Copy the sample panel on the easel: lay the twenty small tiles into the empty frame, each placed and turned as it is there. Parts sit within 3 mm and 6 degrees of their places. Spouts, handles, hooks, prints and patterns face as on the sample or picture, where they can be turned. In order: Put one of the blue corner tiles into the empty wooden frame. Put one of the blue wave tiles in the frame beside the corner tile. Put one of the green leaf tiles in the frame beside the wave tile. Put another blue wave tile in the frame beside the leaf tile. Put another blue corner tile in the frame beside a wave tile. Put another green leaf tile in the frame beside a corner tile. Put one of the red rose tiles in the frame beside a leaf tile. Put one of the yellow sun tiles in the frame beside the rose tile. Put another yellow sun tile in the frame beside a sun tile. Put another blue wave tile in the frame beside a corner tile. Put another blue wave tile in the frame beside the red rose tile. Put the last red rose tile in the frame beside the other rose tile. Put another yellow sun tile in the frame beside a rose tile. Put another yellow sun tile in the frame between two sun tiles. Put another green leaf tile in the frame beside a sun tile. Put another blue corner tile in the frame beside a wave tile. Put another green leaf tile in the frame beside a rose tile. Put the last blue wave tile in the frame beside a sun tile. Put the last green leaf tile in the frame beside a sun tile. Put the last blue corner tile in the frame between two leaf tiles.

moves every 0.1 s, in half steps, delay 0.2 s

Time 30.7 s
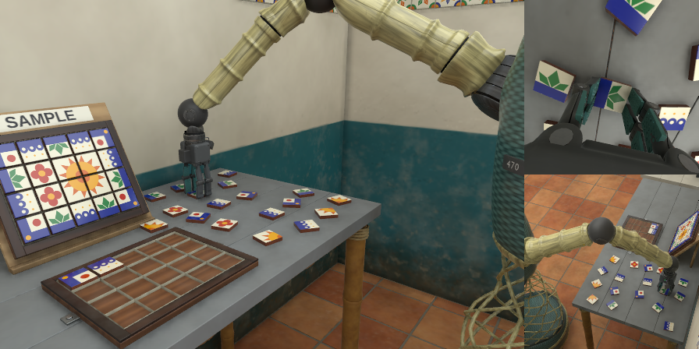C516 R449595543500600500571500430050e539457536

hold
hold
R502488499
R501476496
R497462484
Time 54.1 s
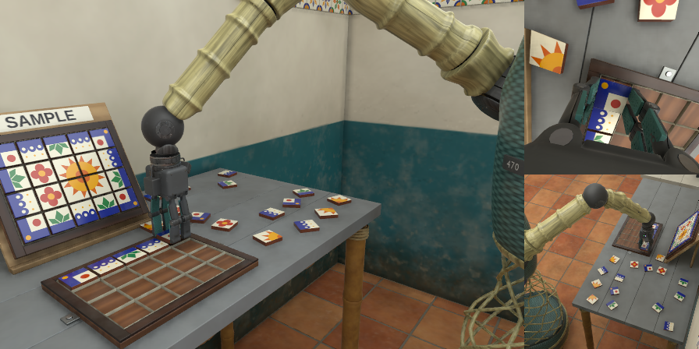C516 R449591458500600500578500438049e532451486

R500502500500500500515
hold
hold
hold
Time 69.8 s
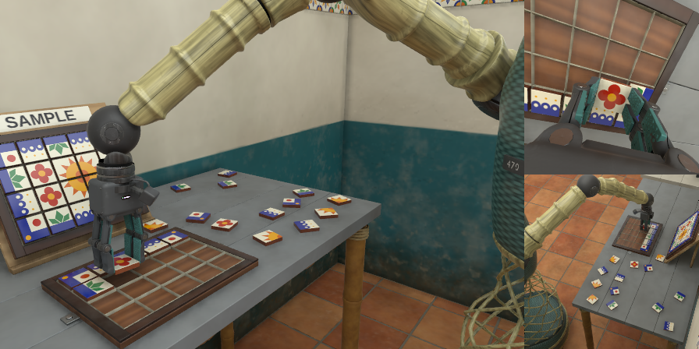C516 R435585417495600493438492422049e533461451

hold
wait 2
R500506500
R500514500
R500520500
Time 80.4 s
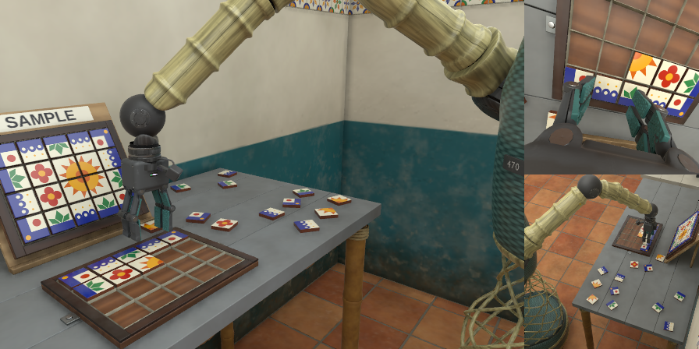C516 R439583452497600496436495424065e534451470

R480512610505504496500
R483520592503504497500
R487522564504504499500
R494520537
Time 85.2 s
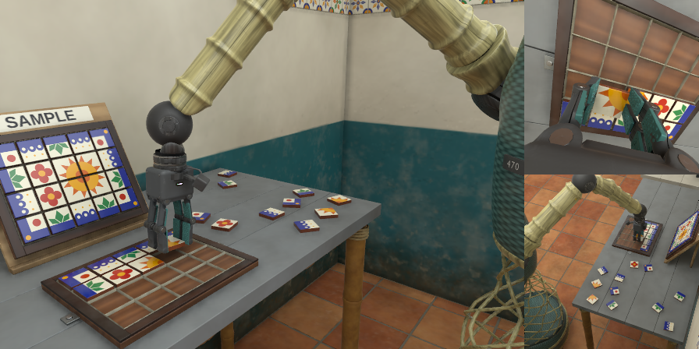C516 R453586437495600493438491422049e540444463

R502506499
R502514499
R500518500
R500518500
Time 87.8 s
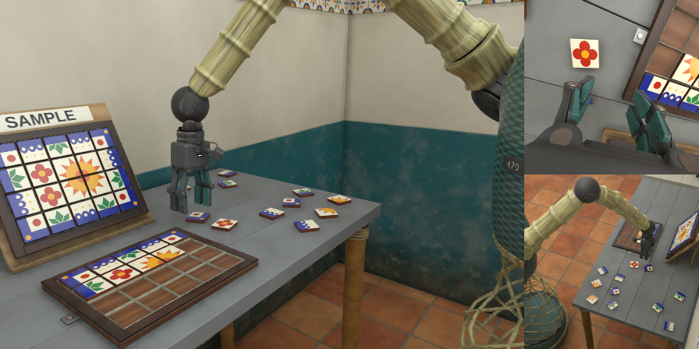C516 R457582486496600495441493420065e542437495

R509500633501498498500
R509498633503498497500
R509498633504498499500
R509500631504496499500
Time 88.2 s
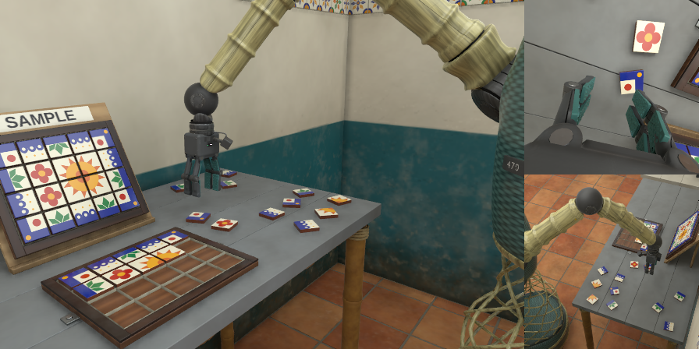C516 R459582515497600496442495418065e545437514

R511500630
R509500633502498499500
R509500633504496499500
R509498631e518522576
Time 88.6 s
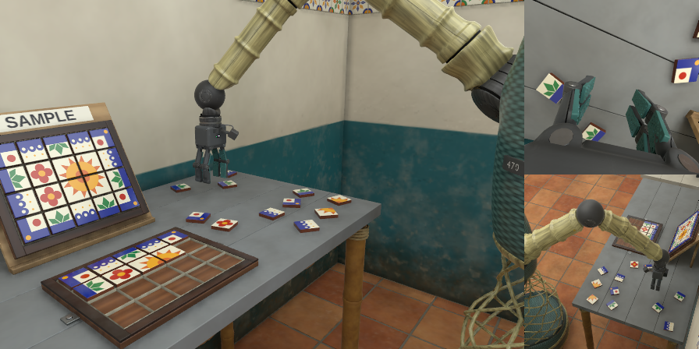C516 R462582544498600497444496417065e548440531

R511500630504498499500
R511502632502498499500
R508506629502498499500
R507514619504496499500
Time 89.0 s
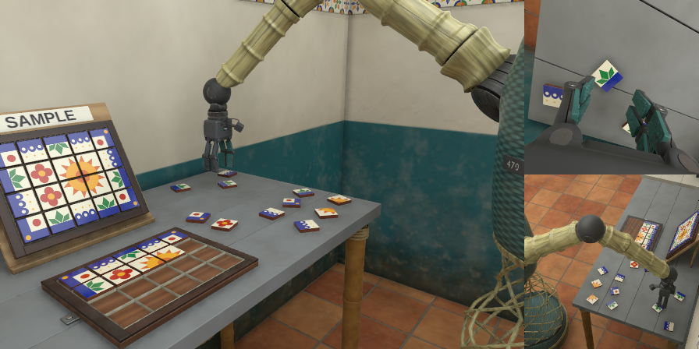C516 R464582573499600498446498416065e552446548

R509524602
R506526569
R503524539502500499500
R502516514
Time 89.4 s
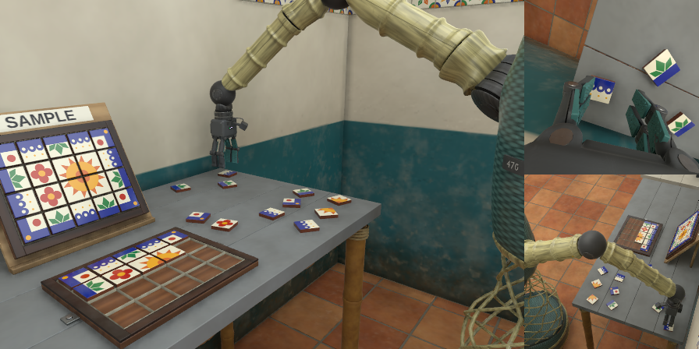C516 R465587595500600499448499415065e554455559

R501508502
hold
hold
hold
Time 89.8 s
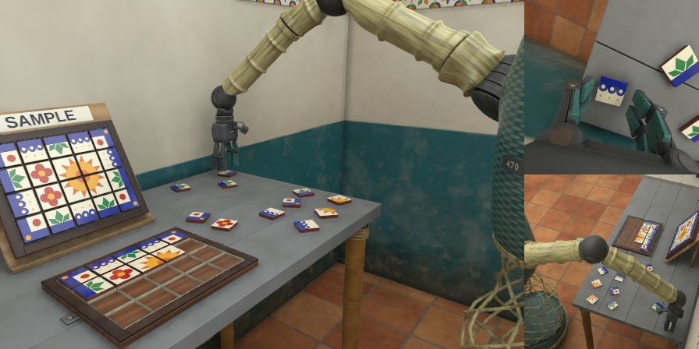C516 R466589598500600500448500415065e553457560

hold
hold
hold
hold
R499498498
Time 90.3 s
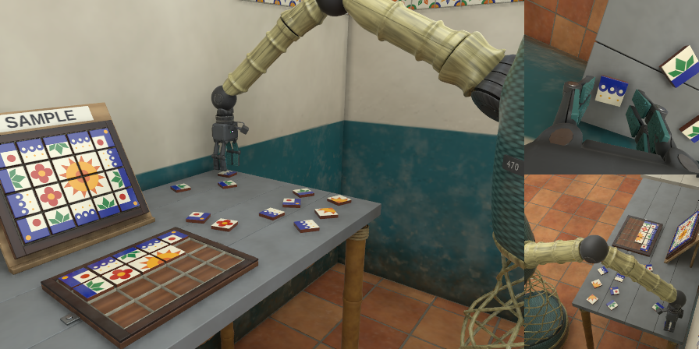C516 R466589598500600500448500415065e553457560

R499498496
hold
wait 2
R502506499
R500514500500498500500
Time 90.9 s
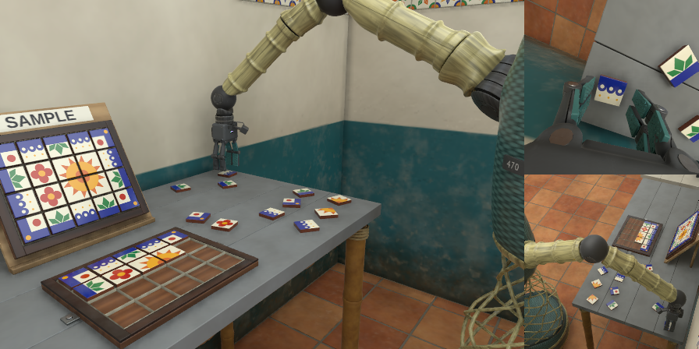C516 R466589597500600500448500415065e552457559

R500520500
R501520502
R502514499
R501508498
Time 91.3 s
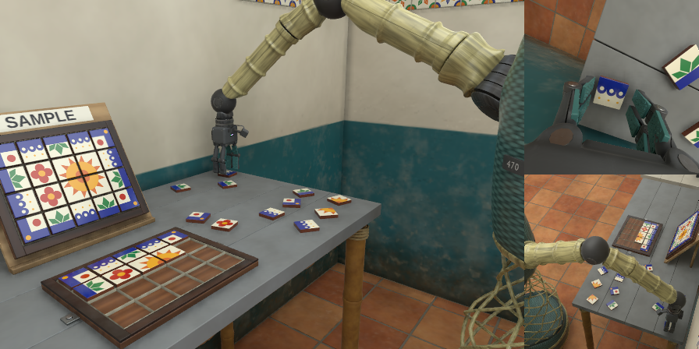C516 R465593598500600500448500414065e551460560

R501504498
R502502499
R502500499500500500478
hold
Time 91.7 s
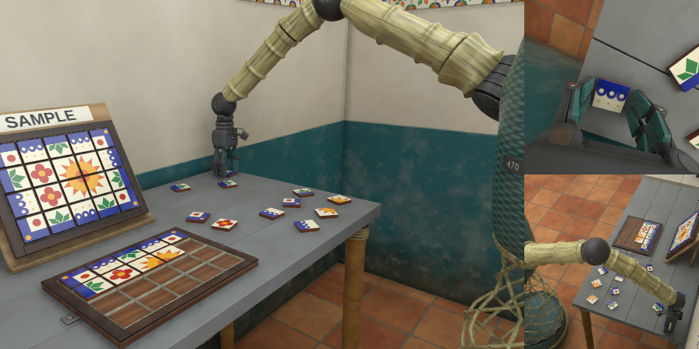C516 R465595598500600500448500414065e551461560

hold
hold
hold
R500498500500500500492
hold
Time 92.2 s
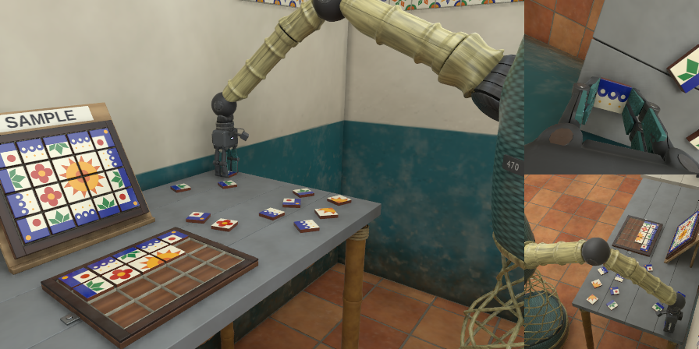C516 R466595598500600500448500414049e551461560

hold
R501498498
R501496498
R501488498
R501476496
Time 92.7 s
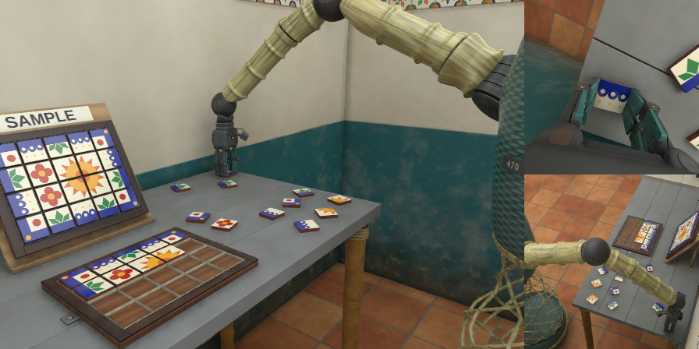C516 R466595598500600500448500414049e551461560

R500462485500496500500
R499452469500490500500
R498450436502482501500e514454477
R497458405502474501500
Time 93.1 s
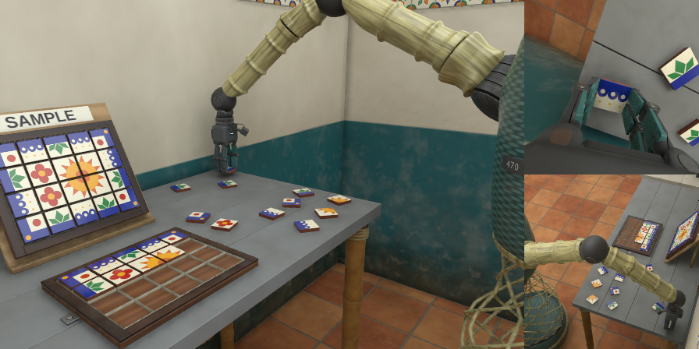C516 R465588595500600500451500413049e553455558

R496470380502468501500
R496484366500464500500
R495494362500462500500
R496498364500462500500
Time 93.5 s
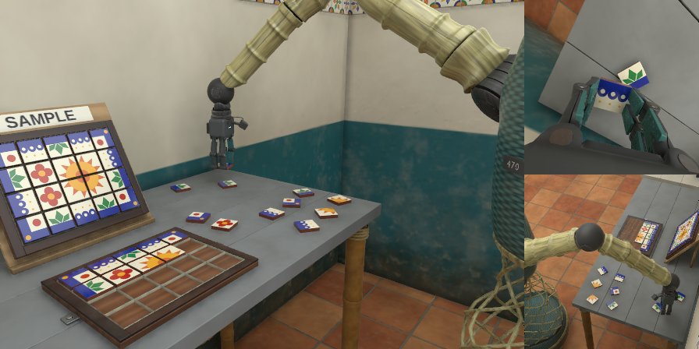C516 R465582570499600502473501404049e554445548

R498498363501462502500
R496498364501462502500e488480445
R497498361502462499500e486486444
R496500364502462499500
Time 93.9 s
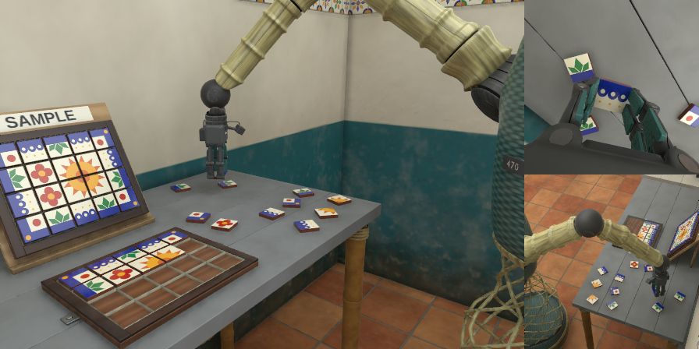C516 R464581541497600502501502400049e551439535

R496500364502462501500
R496498364501462502500
R496496364501464502500
R498498363502462499500
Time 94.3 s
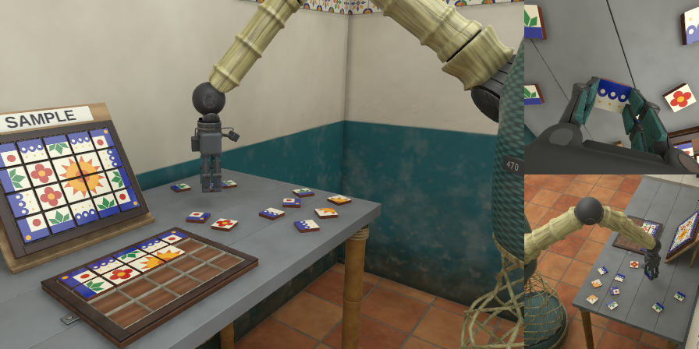C516 R462582511496600504530505405049e547437521

R496500364502462499500
R496500364502462499500e482506437
R496500364502462501500e483508436
R497502368502464501500e482512432
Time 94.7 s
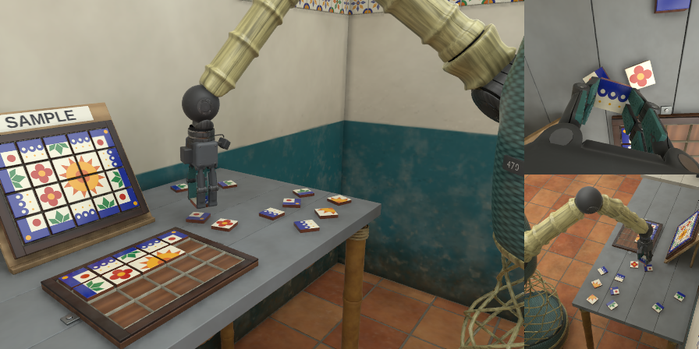C516 R461582481495600505556507417049e543437505

R498508378502466499500e482518437
R496512393502470499500e482520445
R497514426500480500500
R498514459500488500500
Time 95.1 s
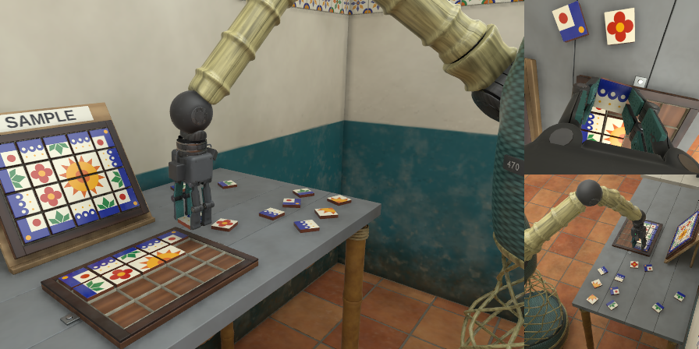C516 R460583454494600506575508434049e539440491

R499508484
R501506496
hold
hold
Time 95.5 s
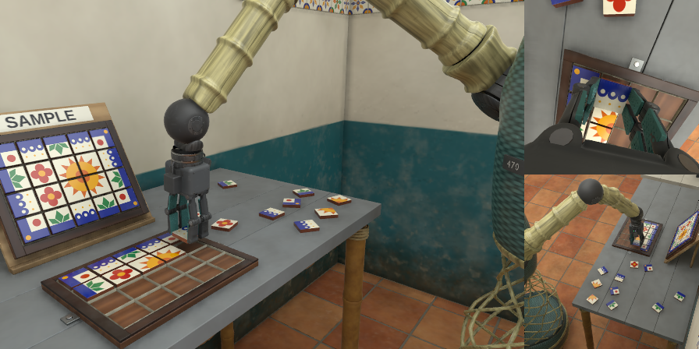C516 R460586449494600505578508438049e537443487

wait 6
R501500502
hold
hold
hold
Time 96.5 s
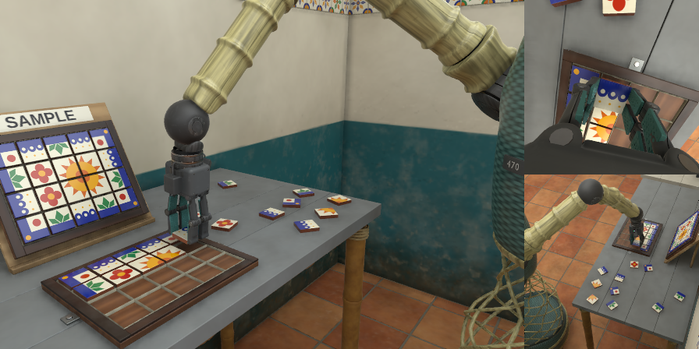C516 R460586449494600505578508438049e537443487

R501506498
R500514500
R500520500
R500520500
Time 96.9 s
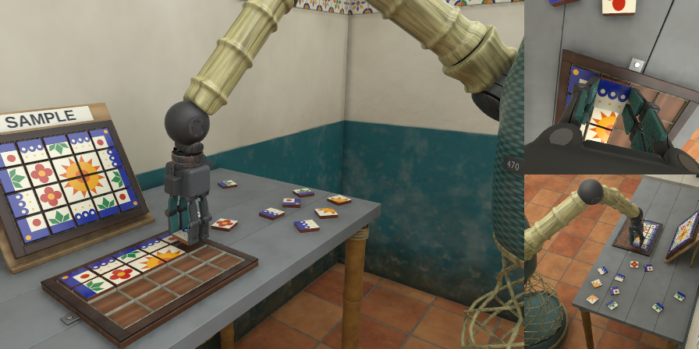C516 R460587449494600505578508438049e537444487

R500514500501500502500
R500508500
R502504499
R500502500500500500515
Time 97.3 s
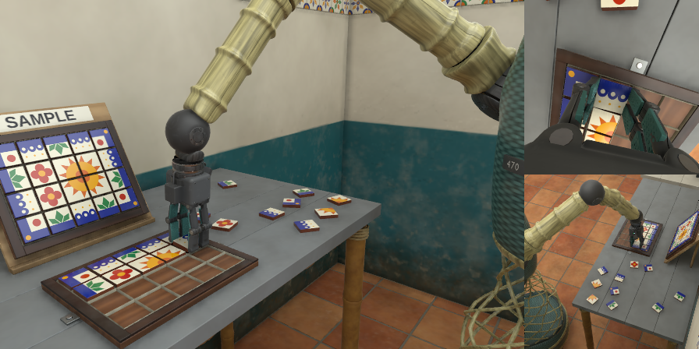C516 R460591449493600506578509438049e536445486

R500502500
hold
hold
hold
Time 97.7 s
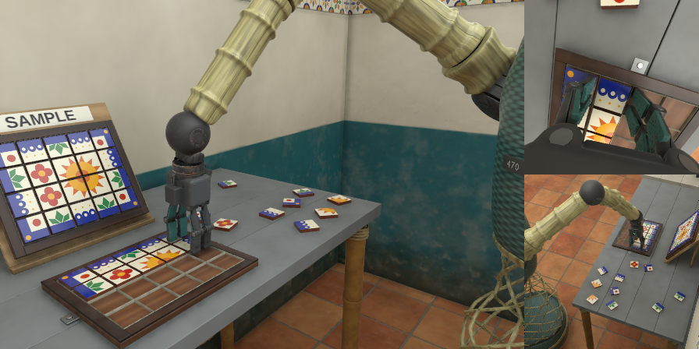C516 R460591449493600506578509438065e535445486

hold
R500492500
R502486501
R509476510
R519470522
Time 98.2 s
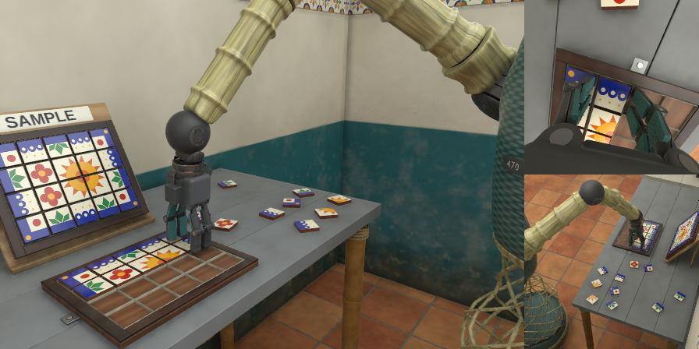C516 R460590449493600506578509438065e536445486

R538468543498502499500
R556474565497502497500
R570482584497502497500
R579492592496502495500
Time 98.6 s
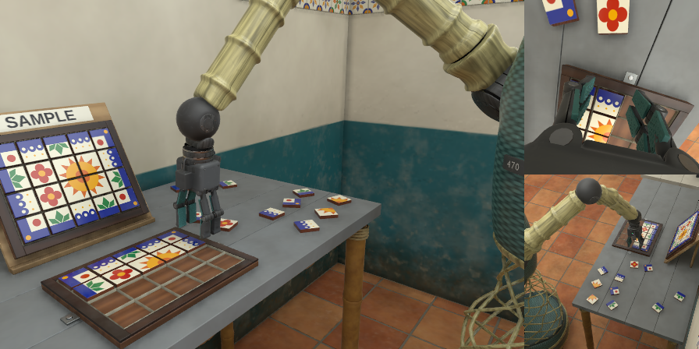C516 R468584458494600504578508437065e542437494

R582496595e540468580
R582500597498502494500
R582502597498504494500
R579506594498504494500
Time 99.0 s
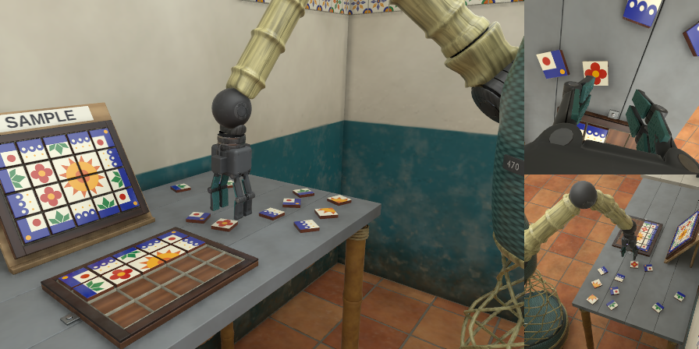C516 R486583479496600502577504436065e551429511

R573512585499502496500
R563520573499502496500
R544524552
R525524530499500498500
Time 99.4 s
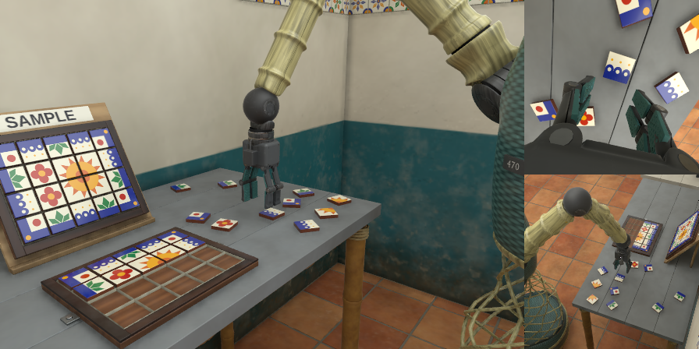C516 R501586497499600500576501434065e559425524

R512516511
R503508503
R500502500
hold
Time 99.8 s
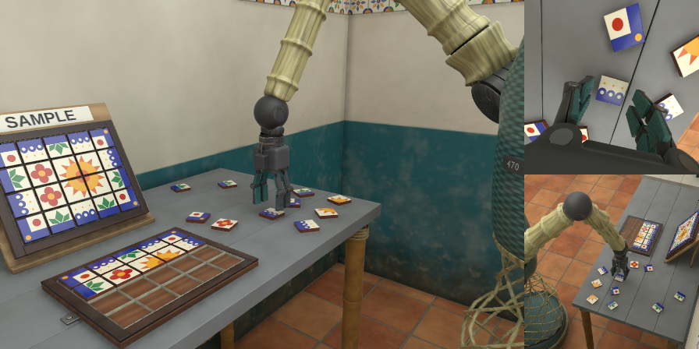C516 R505589502500600500576500435065e559427526

hold
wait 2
R500508500
R500516500
R500520500
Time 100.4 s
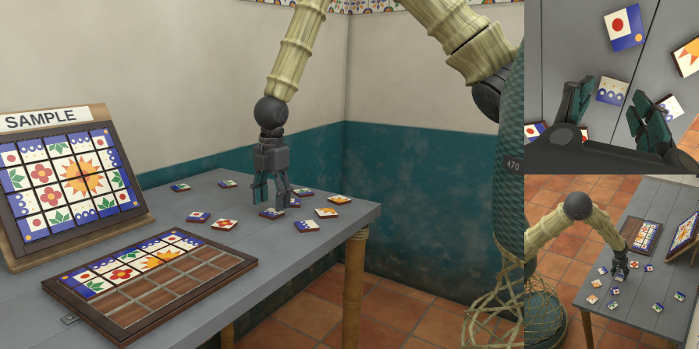C516 R505590502500600500576500434065e558427526

R502520499500498500500
R502516499
R500510500
R500506500
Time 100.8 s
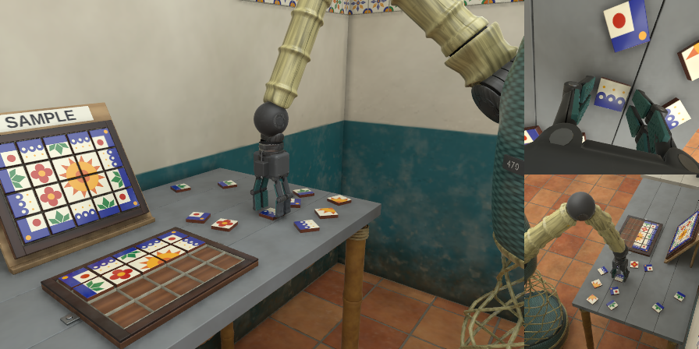C516 R505594502500600500576500435065e555430525

hold
hold
R501500498500500500478
hold
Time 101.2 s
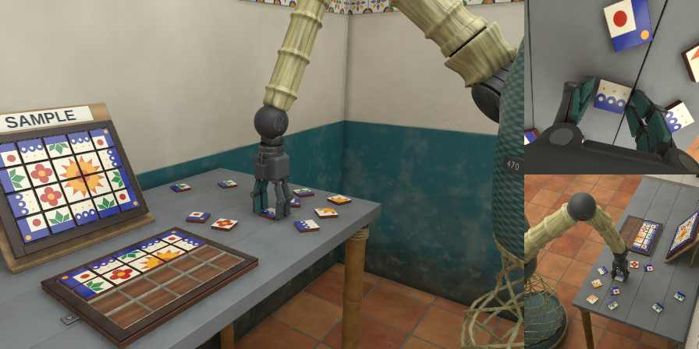C516 R505595502500600500576500435065e554430524

R500500500
hold
hold
R500500500500500500492
hold
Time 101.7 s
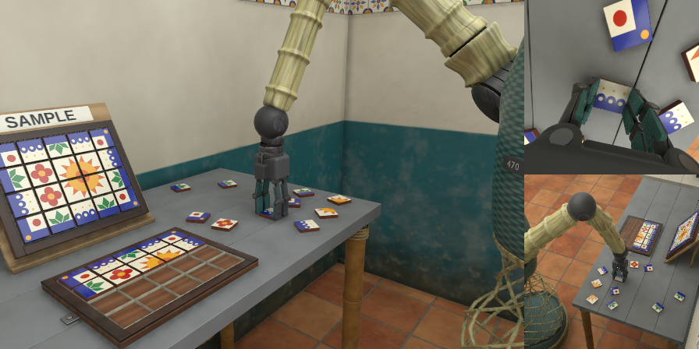C516 R505595502500600500576500435049e554430524

hold
R501490498
R499478496
R492462488
R482452474
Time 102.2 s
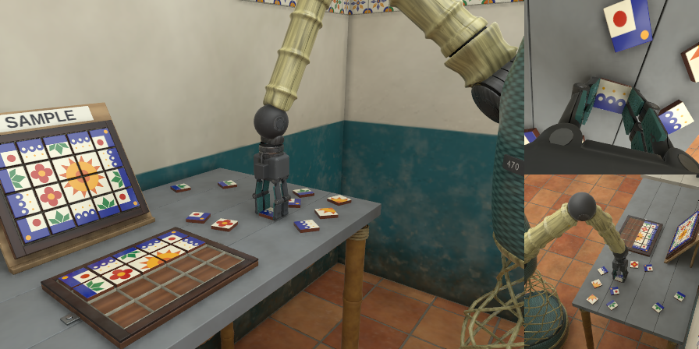C516 R505594502500600500576500435049e556429525

R465452446502500499500
R447458418502500501500e491494455
R432474395
R427488384501498504500
